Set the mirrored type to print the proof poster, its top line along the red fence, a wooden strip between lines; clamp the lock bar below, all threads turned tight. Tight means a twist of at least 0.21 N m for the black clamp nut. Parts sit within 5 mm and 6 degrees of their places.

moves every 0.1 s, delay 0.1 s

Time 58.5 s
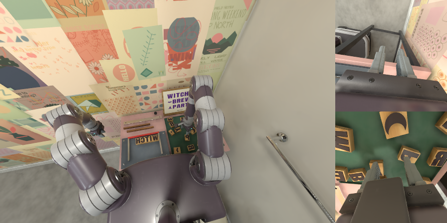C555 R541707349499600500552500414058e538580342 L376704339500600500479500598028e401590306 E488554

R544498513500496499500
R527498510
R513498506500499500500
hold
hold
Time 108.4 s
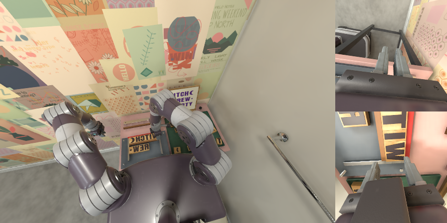C555 R487706343499600500465500594058e502583323 L377703338500600500480500598017e401587307 E488554

R547499546501492499500
R546499546501492500500
R544500543501493499500
R536500534501494499500
R525500523501496499500
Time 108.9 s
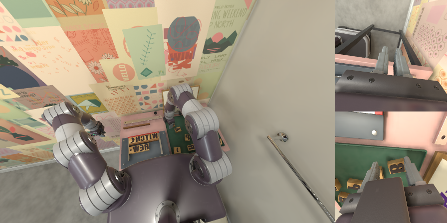C555 R507706364499600500454500589058e516586333 L377703338500600500480500598017e401587307 E488554

R513499512
R505499504
hold
hold
R502508499
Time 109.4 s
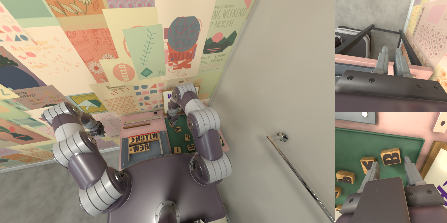C555 R512706369500600500451500587058e521588336 L377703338500600500480500598017e401587307 E488554

R503517500
R503522500
R502521500
R502518499
R501514499
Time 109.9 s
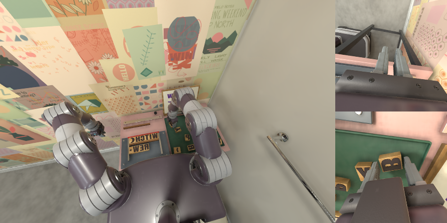C555 R513716369500600500451500587058e521597338 L377703338500600500480500598017e401587307 E488554

R501507499
R501502499500499500460
R501499499500500500460
R501499499500500501460
R501499499500500501490
